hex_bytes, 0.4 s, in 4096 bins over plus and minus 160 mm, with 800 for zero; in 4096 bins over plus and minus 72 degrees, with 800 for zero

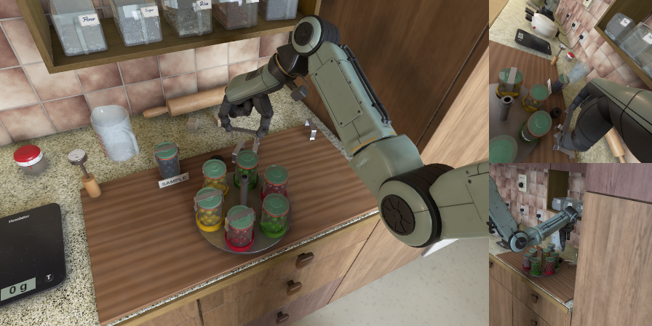R 18 495 580, 0 100 1, -98 0 21, 37, tips 20 17 149, 19 93 150, 8 53 76, -13 51 68. Base. Camera 654, 3 73 69, 100 -4 0

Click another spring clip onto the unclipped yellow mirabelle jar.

A5493178F80180B623CF7800800800800800800800800800800800800800800800
